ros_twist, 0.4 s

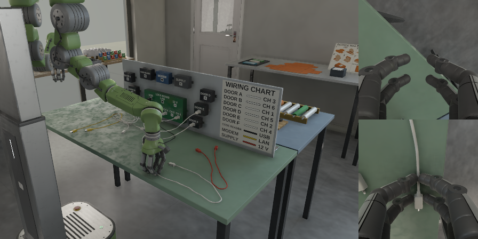R 148 -581 15, 0 0 -100, -100 1 0, 0, tips 19 -7 147, 18 8 147, -18 15 147, -18 -15 147. L 348 503 186, 1 -1 -100, 72 69 0, 24, tips 19 20 147, 18 -20 147, -18 -20 147, -18 21 147. Base. Camera -581 -1344 665, 70 60 -37, 65 -76 0

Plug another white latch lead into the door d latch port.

right_twist: {linear: {x: 0.000, y: 0.001, z: 0.001}, angular: {x: 0.00, y: 0.00, z: 0.00}}
right_gripper: {position: 0.000}
right_thumb: {thumb_x: 0.000, thumb_y: 0.032, thumb_z: -0.017}
right_index: {index_x: 0.000, index_y: -0.044, index_z: -0.026}
right_middle: {middle_x: 0.000, middle_y: -0.049, middle_z: -0.021}
right_ring: {ring_x: 0.000, ring_y: 0.050, ring_z: -0.022}
left_twist: {linear: {x: 0.000, y: 0.001, z: 0.000}, angular: {x: 0.00, y: 0.00, z: 0.00}}
left_gripper: {position: 0.024}
left_thumb: {thumb_x: 0.000, thumb_y: 0.000, thumb_z: 0.000}
left_index: {index_x: 0.000, index_y: 0.000, index_z: 0.000}
left_middle: {middle_x: 0.000, middle_y: 0.000, middle_z: 0.000}
left_ring: {ring_x: 0.000, ring_y: 0.000, ring_z: 0.000}
cmd_vel: {linear: {x: 0.000, y: 0.000}, angular: {z: 0.000}}
